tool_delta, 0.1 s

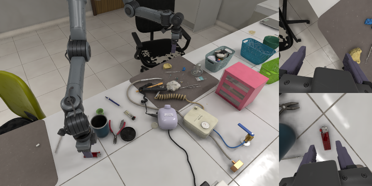R -227 747 352, 0 100 0, 7 0 -100, 50. L 246 715 1126, 0 100 0, -14 0 -99, 94. Base. Camera 1593, 0 73 68, 100 1 0

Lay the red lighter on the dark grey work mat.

R500500503 L500500500 B500500500
